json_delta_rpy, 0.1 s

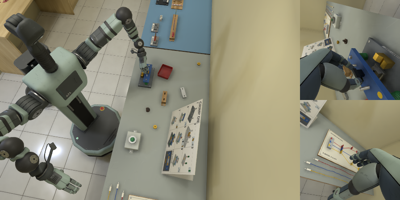R 479 -342 387, 0 0 -100, 100 0 0, 81, tips 13 -10 103, 18 89 104, 3 90 105, -11 90 102. L 314 462 95, 38 18 -91, -43 90 0, 12, tips 12 -23 105, 13 -57 105, 6 -37 56, -8 -35 49. Base. Camera 800 -204 1241, -26 37 -89, 83 55 -1

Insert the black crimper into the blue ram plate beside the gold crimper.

{"left": {"position": {"x": -0.1, "y": -0.1, "z": -3.0}, "grip": 0.00}}
